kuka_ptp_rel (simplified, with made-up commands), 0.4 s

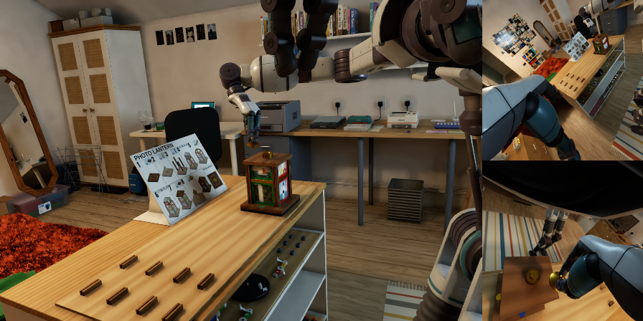R joints 51 76 -41 85 113 -106 -112, 493 -589 295, 0 -1 -100, -51 86 -1, 0, tips 22 45 153, 24 73 154, 9 56 80. L joints 90 127 -56 135 133 -72 -33, 247 454 572, 0 0 -100, -71 70 0, 119, tips 22 14 152, 30 -130 154, 6 -130 154. Torso joints 556. Base. Camera 294 758 568, 17 -95 -25, -98 -16 -8

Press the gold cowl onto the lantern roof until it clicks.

R: PTP_REL {A1 -4.91, A2 5.28, A3 -0.43, A4 2.33, A5 2.14, A6 2.09, A7 -6.67}
L: PTP_REL {A1 -0.12, A2 -0.17, A3 0.07, A4 -0.03, A5 -0.08, A6 0.05, A7 0.13}
